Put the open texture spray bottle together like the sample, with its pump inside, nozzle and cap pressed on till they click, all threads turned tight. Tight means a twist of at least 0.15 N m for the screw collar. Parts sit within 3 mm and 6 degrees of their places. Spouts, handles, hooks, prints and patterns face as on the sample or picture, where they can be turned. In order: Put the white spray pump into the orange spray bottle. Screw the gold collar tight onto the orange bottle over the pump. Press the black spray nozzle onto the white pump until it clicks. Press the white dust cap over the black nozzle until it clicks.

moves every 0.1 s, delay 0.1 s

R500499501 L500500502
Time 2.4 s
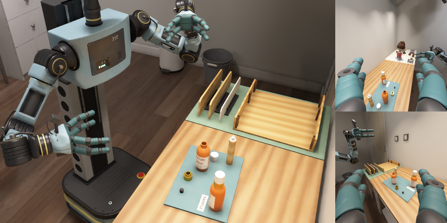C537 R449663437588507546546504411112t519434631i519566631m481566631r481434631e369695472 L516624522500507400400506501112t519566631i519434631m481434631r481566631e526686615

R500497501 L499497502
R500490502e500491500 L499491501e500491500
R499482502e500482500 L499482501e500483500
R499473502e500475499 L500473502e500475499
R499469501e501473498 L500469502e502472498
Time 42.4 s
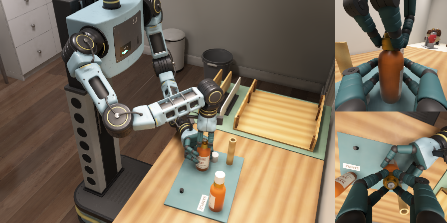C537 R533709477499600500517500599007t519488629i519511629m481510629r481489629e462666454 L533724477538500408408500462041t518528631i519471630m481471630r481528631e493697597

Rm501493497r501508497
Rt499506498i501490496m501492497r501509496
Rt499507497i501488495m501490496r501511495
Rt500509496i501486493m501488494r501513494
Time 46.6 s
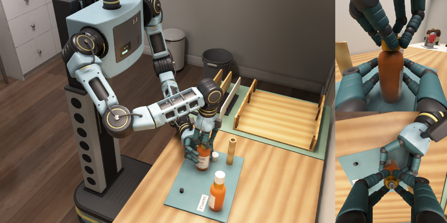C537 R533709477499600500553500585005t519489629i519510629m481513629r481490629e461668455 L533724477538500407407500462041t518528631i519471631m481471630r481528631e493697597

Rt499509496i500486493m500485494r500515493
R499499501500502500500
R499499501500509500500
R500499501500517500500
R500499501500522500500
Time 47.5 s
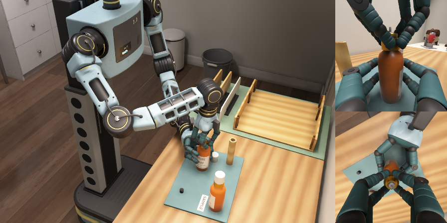C537 R533709477499600500574501567002t519491629i519509629m481512630r481490629e461669457 L533724477537500407407500463041t518528631i519470631m481471630r481528631e494697598

R499499501
hold
Rt500507498i500490496m500489495r500511495
Rt500502500i500497499m500496499r500504499
R500498501t500499500i500501500m500501500r500499500
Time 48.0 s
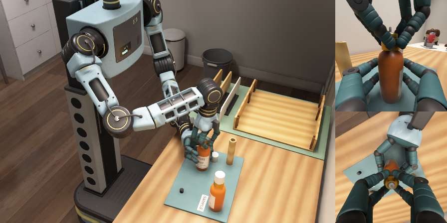C537 R533709477499600500575501566002t519491629i519509629m481513630r481490630e461669457 L533724477537500407407500463041t518528631i519470631m481471630r481528631e494697598

Rt500497500i500503500m500503500r500497500
Rt500495500i500505500m500504500r500495500
Rt500484500i500516501m500515500r500484500
Rt499482501i500519501m500515501r500481500
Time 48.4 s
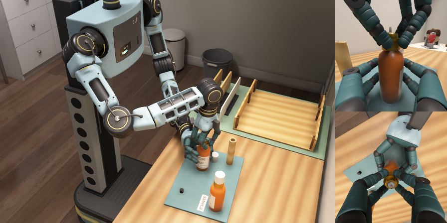C537 R533708477499600500575501566011t519486630i519513629m481516630r481486630e461669457 L533724477538500407407500462041t518528631i519471631m481471630r481528631e493697597

Ri500517501m500510501
Rt500496501i500507501r500494501
Ri500501501r500500501
hold
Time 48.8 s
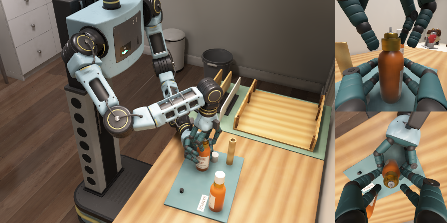C537 R533708477499600500576501565043t519471631i519530631m481528631r481470631e461669457 L533724477538500408408500462041t518528631i519471631m481471630r481528631e493697597

Rt500501500
R499498501i500499500r500501500
R499491501
R499482500
R499473498500498499500
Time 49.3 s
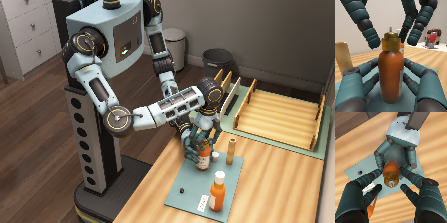C537 R533707477499600500576501565041t519472631i519529631m481528631r481471631e462669457 L533724477538500408408500462041t518528631i519471631m481471630r481528631e493697597

R496470494500493500500
R489482479500480500500e490484481
R481499464500468500500e476484474
R476516456501458500500
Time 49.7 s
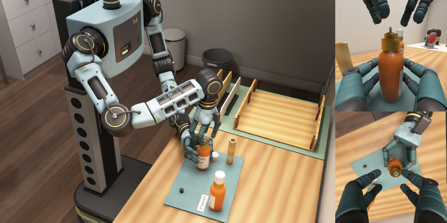C537 R531699473500600499565501576040t519472631i519528631m481528631r481472631e461665453 L533724477538500408408500462041t518528631i519471631m481471630r481528631e493697597

R475526457501452500500
R476535461500449500500
R478540466499449500500
R480545472499453500500
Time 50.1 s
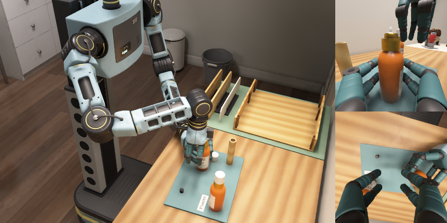C537 R523709457500600500513500599040t519472631i519528631m481528631r481472631e449662445 L532724477538500408408500462041t518528631i519471631m481471630r481528631e493697597

R483546478500459500500
R488541486500470500500
R493532493500481500500
R497520499
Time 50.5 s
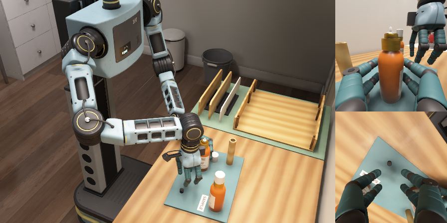C537 R517725450500600501466499594040t519472631i519528631m481528631r481472631e442663443 L533724477538500408408500462041t518528631i519471631m481471630r481528631e493697597

R499510501499496499500
R499504501
R499501501
hold
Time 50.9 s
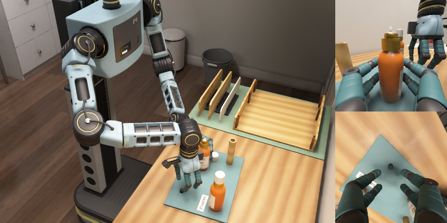C537 R517729449500600500461500592040t519472631i519528631m481528631r481472631e441664443 L533724477538500408408500462041t518528631i519471631m481471630r481528631e493697597

hold
R500507501t500505500i500495500m500495500r500505500
R499515500
R499520500t500505500i500495500m500495500r500505500
R499518500t500505500i500495500m500495500r500505500
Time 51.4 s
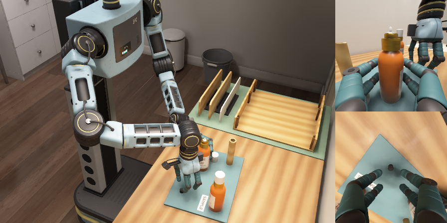C537 R517731449500600500461500592034t519475631i519526631m481526631r481475631e441665444 L533724477538500408408500462041t518528631i519471631m481471630r481528631e493697597

R500512501t500505500i500495500m500495500r500505500
Rt500505500i500495500m500495500r500505500
R499501501t500505500i500495500m500495500r500505500
Rt500505500i500495500m500495500r500505500
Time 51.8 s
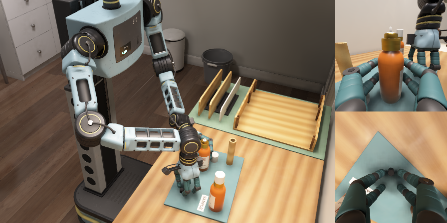C537 R517736449500600500461500592023t519481631i519520631m481520631r481480631e442666445 L533724477538500408408500462041t518528631i519471631m481471630r481528631e493697597

Rt500505500i500495500m500495500r500505500
Rt500505500i500495500m500495500r500505500
Rt500505500i500495500m500495500r500505500
Rt499500500i500499500m500495500r500505500
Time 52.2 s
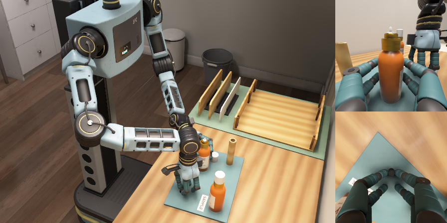C537 R517737449500600500461500592012t519487631i519515631m481515631r481485631e441666445 L533724477538500408408500462041t518528631i519471631m481471630r481528631e493697597

Rt500499500m500495500r500505500
Ri500500499m500495500r500505500
Rm500495500r500505500
R500498501m500495500r500505500
